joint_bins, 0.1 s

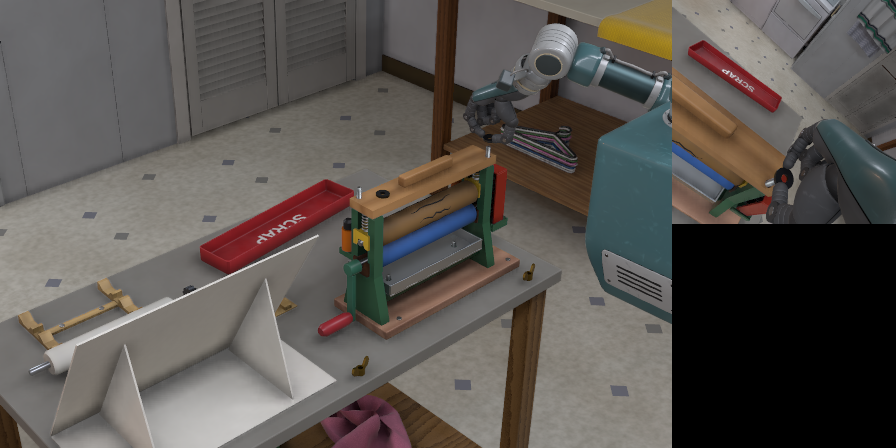R joints 41 57 -33 104 51 -74 28, 581 -290 273, 1 0 -100, 100 3 1, 9, tips 18 29 107, 18 62 108, 6 45 63, -10 41 57, -21 40 52. Torso joints 795. Base. Camera -479 1069 1116, 63 -58 -51, -68 -73 -1

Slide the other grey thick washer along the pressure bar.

131 123 126 125 127 127 125 0 128 128 128 128 128 128 128 128 128 128 128 128 128 129 127 128 128 128 128
